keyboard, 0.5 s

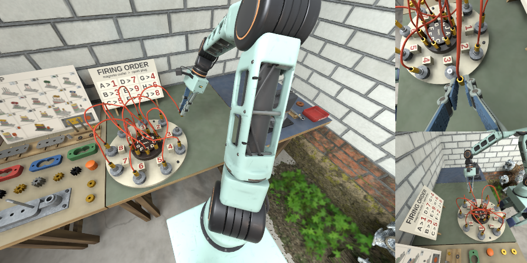R -72 458 527, -41 89 -20, -46 -1 89, 16. Base. Camera 587, 0 76 65, 100 0 0

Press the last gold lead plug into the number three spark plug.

> a14 f14 s39 k6 e4 j13 x16
